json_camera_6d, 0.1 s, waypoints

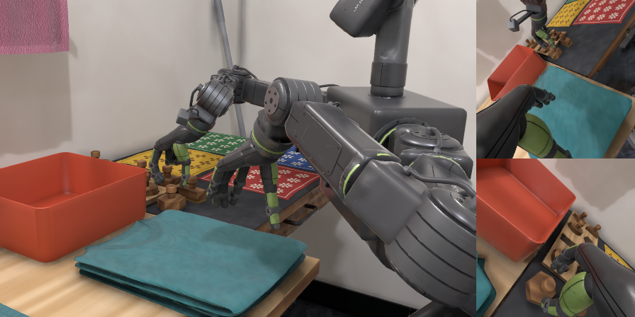R -154 49 1170, -2 97 26, -90 -13 41, 48, tips 15 16 125, 23 78 126, 6 78 126, -10 40 66, -21 39 60. L 22 85 839, -2 96 27, 60 23 -77, 96, tips 15 12 123, 21 -106 124, 4 -106 125, -13 -107 122, -28 -104 102. Base. Camera 1201, 2 -96 -27
{"right": {"position": [-0.154, 0.049, 1.170], "rotation": [-0.435, 0.223, -0.872, -0.900, -0.134, 0.415], "gripper": 0.048, "thumb": [0.015, 0.016, 0.125], "index": [0.023, 0.078, 0.126], "middle": [0.006, 0.078, 0.126], "ring": [-0.010, 0.040, 0.066], "little": [-0.021, 0.039, 0.060]}, "left": {"position": [0.022, 0.085, 0.839], "rotation": [0.802, -0.147, 0.579, 0.597, 0.229, -0.769], "gripper": 0.096, "thumb": [0.015, 0.012, 0.123], "index": [0.021, -0.106, 0.124], "middle": [0.004, -0.106, 0.125], "ring": [-0.013, -0.107, 0.122], "little": [-0.028, -0.104, 0.102]}, "base": [0.000, 0.000, 0.000]}

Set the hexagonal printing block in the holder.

{"right": {"position": [-0.154, 0.060, 1.174], "rotation": [-0.424, 0.240, -0.873, -0.905, -0.138, 0.401], "gripper": 0.048, "thumb": [0.015, 0.016, 0.125], "index": [0.024, 0.078, 0.125], "middle": [0.006, 0.078, 0.125], "ring": [-0.010, 0.039, 0.064], "little": [-0.021, 0.039, 0.059]}, "left": {"position": [0.021, 0.085, 0.840], "rotation": [0.800, -0.150, 0.582, 0.600, 0.234, -0.765], "gripper": 0.096, "thumb": [0.015, 0.012, 0.123], "index": [0.021, -0.106, 0.124], "middle": [0.004, -0.106, 0.125], "ring": [-0.013, -0.107, 0.122], "little": [-0.028, -0.104, 0.102]}, "base": [0.000, 0.000, 0.001]}
